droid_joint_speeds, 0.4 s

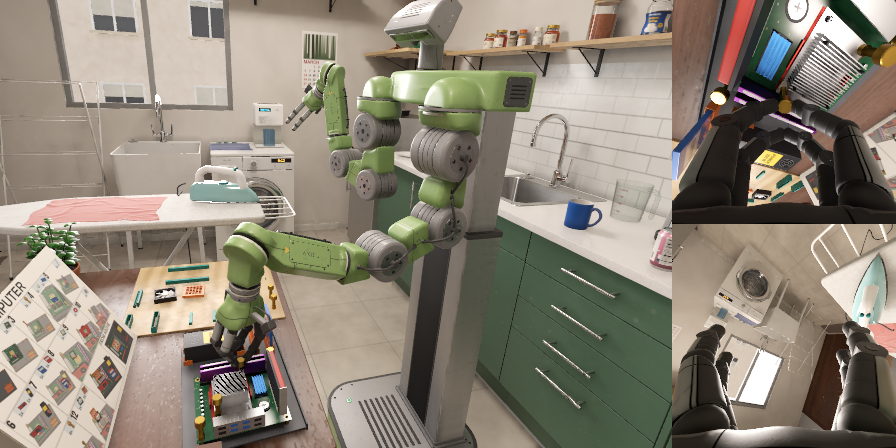R joints 72 -6 96 76 116 152 -3, 223 -631 1237, 24 -75 -62, 74 56 -39, 126, tips 18 -74 147, 18 74 147, -18 74 147, -18 -74 147. L joints 13 -3 62 51 56 -131 -110, 557 270 837, 13 -11 -99, 84 54 5, 11, tips 18 14 146, 18 -13 146, -18 -4 143, -18 5 143. Torso joints 650. Base. Camera 578 986 1381, -28 -90 -34, -96 29 4

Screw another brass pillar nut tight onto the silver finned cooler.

[0.00, 0.00, 0.00, 0.00, 0.00, 0.00, 0.00, 0.00, 0.000, 0.000, 0.000, 0.000, 0.000, 0.000, 0.000, 0.000, 0.000, 0.000, 0.000, 0.000, 0.01, 0.04, -0.04, -0.01, 0.08, -0.07, -0.25, 1.00, 0.000, 0.000, 0.000, 0.000, 0.000, 0.000, 0.000, 0.000, 0.000, 0.000, 0.000, 0.000, 0.000, 0.000, 0.000, 0.000]
